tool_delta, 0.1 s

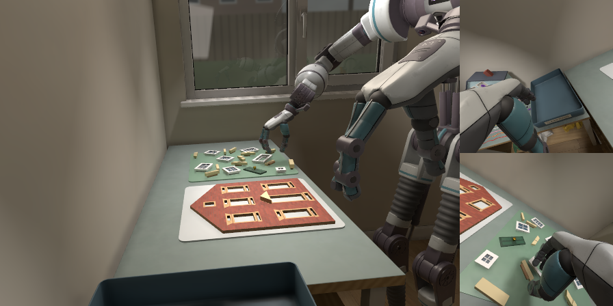R 183 346 1311, 0 100 0, -100 0 4, 35, tips 21 30 153, 30 85 155, 6 86 155. L 200 136 376, 0 100 0, 95 0 30, 119, tips 21 13 152, 30 -130 154, 6 -130 154. Base. Camera 418, -1 26 96, 100 5 0

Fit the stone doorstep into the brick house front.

R537463506500500504493t500503500i500496500m500497500 L500500500 B500500500
